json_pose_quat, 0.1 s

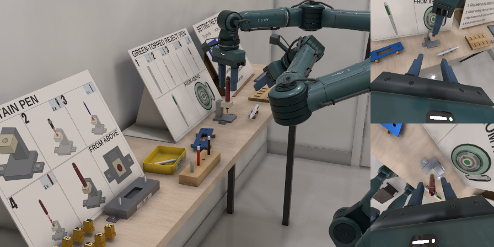R 578 -89 117, 0 0 -100, 84 -54 0, 43. L 442 -5 154, 65 -41 -64, -53 -85 1, 45. Camera 145 1498 579, 32 -88 -34, -94 -34 0
{"right": {"position": [0.578, -0.089, 0.117], "rotation": [0.001, 0.877, 0.481, -0.002], "gripper": 0.043}, "left": {"position": [0.442, -0.005, 0.154], "rotation": [0.121, 0.872, -0.245, 0.407], "gripper": 0.045}}

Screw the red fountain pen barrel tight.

{"right": {"position": [0.576, -0.089, 0.157], "gripper": 0.060}, "left": {"position": [0.442, -0.005, 0.155]}}
